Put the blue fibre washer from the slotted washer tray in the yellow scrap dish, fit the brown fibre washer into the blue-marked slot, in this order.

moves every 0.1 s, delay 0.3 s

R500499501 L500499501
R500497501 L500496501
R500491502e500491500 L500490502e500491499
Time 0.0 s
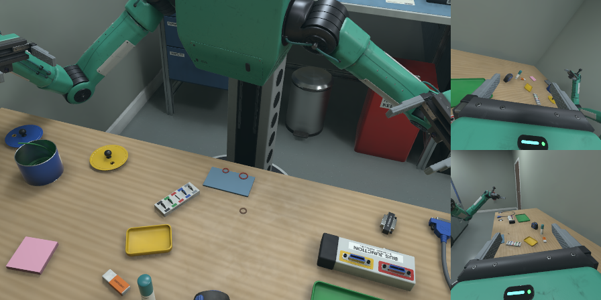C542 R400606434581507442443485419110e385671522 L582610383409507459460460582110e650662477

R499482502e500483500 L500482502e500482500
R499476502e500477499 L500475502e501477499
R500474502e499476498 L500473502e501476497
R500475501e499477498 L499475501e501477497
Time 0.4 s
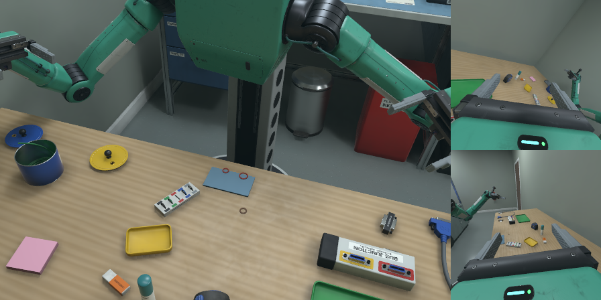C542 R400603434581507442443485419110e384669522 L582607382409507459460460582110e650661476

R500478501e500479499 L499478501e501478499
R500480501e500480500 L500479501e500479499
R500481502e501481500 L500481502e499480500
R499486502e503484502 L500486502e498484502
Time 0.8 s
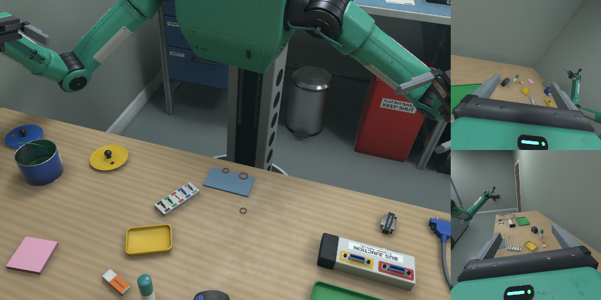C542 R400593434581507442443485419110e384659521 L582596383409507459460460582110e650651476

Le499491502
hold
R500500501
hold
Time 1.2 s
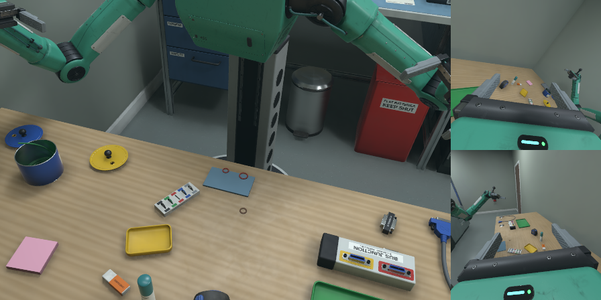C542 R400586434581507442443485419110e384651522 L582589383409507459460460582110e650643477

hold
R517514498503502503487 L485515507499501496489
R534530494507503506474 L471531511498502492479
R540537492509503507500 L466537513498502490500
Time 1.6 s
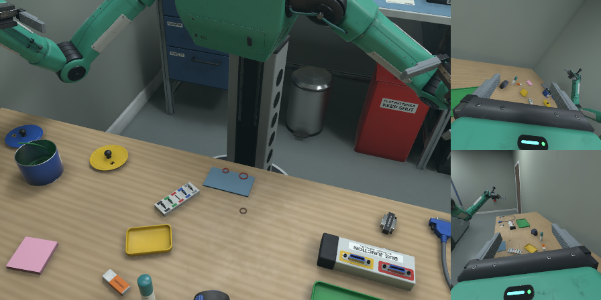C542 R400586434581507442443485419110e385651522 L582590383409507459460460582110e650642477

R540537492510504507486 L466537513498502490489
R540536492509504507500e509511505 L467537513498502490500
R540536493509504508487e510511501 L467537513498502490490
R540536493509504508500 L467537513498502490500
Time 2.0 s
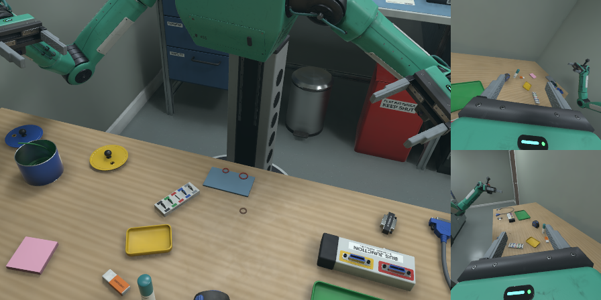C542 R414599430577520440441489420074e387655525 L570603387409517461457467584080e650644480

R540537492509504507487 L467538513498502490489
R539537492509504507500 L467537513498502490500e507488496
R538536493509503507487 L467536513498502490490e508485491
R539536493509503507500 L467537513498502490500e506485485
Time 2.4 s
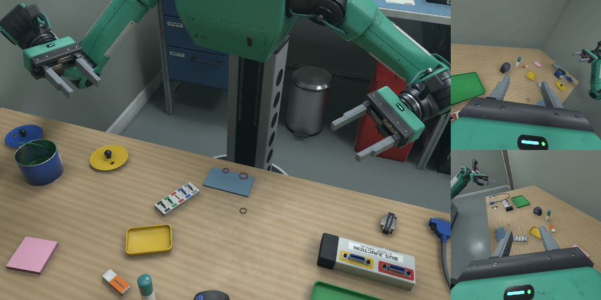C542 R432615426570537439437493423048e391659527 L556620392412529463456476587059e651643483

R539536492509504507487 L467538513498502490489e504486480
R539536492509504507500 L467537513498502491500
R539536493509504508492e521508483 L467537513498502491495
R538536493509504508500 L467536512498502490500
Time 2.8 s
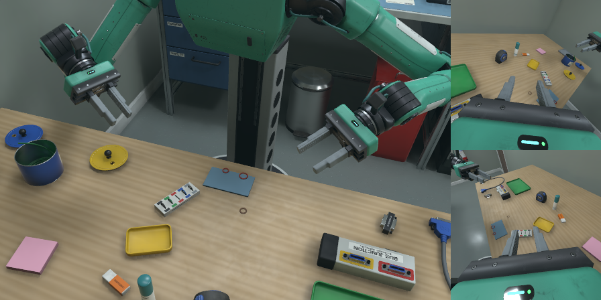C542 R449632422562552442433496426022e396663524 L541637397416540464456486589038e653638480

R538536493509504507500 L468536511498502490500
R533534493507503506500 L471535510499502492500
R529533494506502505500 L474533508499501493500
R522532495504502503500 L478530505499501495500
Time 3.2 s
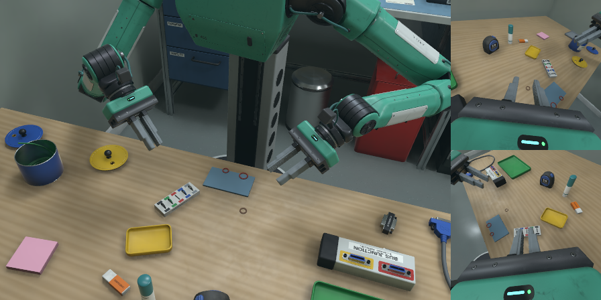C542 R466648418552567447429499429011e404666517 L527653403421551466457495590031e651637469

R515531495503502502500e516509501 L482528502500501497500
R509531496e512509505 L486527499
R506528497e508508507 L489524498
R502516498 L494515499
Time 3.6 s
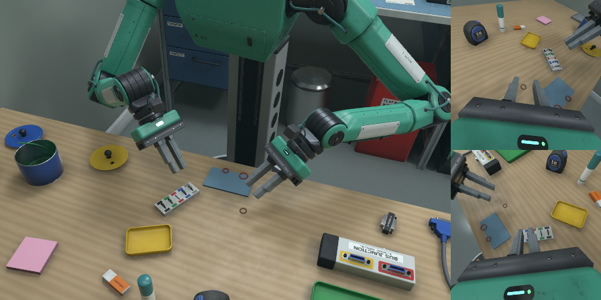C542 R478663414546574451427500432011e413669512 L517668405425557466459500591031e640651466

hold
R500499502
R500499502
hold
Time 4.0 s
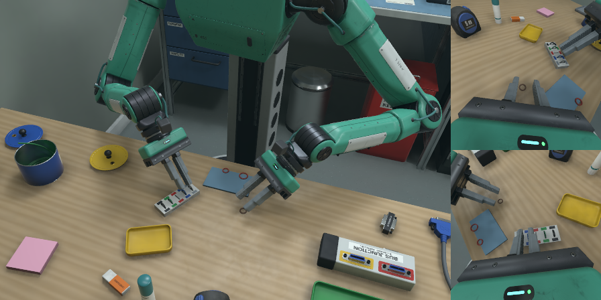C542 R480673413545575451426500432011e416672514 L513677404425557467459500591031e635657467

hold
hold
hold
R499498502 L499498502
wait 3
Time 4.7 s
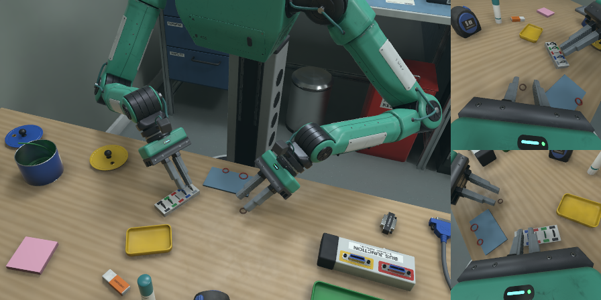C542 R480673413545575451426500432011e416672515 L513676404425557467459500591031e635657467

R500504501 L499506499499500499500
R499510500 L499512497
R499511500 L499511498
R499508501 L499506500
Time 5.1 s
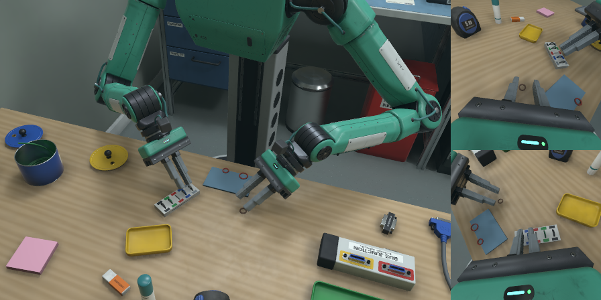C542 R480673413545575451426500432011e416672515 L513676404425557466459500591031e634657467

R500504501
hold
hold
R499499501500500500489 L500500501500500500484
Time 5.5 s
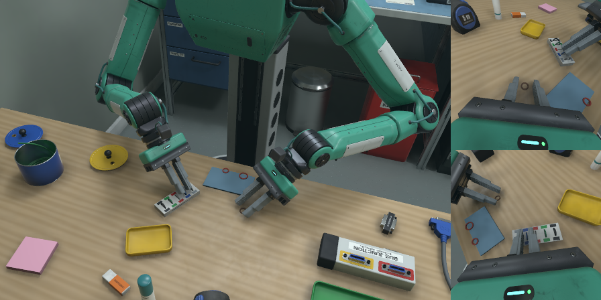C542 R480677413545575451426500432011e416673516 L513681403426558466459501591031e633658467

hold
hold
hold
hold
